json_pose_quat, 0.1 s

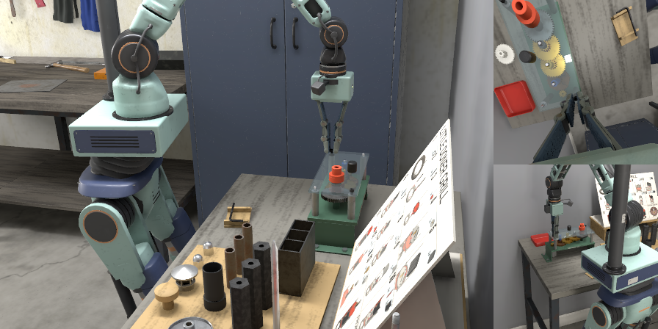R 492 64 159, 0 -1 -100, -99 16 0, 8. Base. Camera 490 -1288 672, -15 91 -38, 99 14 -5
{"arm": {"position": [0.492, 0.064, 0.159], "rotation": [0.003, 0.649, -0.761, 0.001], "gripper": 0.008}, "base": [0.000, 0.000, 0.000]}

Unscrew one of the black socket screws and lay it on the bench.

{"arm": {"position": [0.491, 0.064, 0.159], "rotation": [0.004, 0.803, -0.595, -0.002], "gripper": 0.000}}
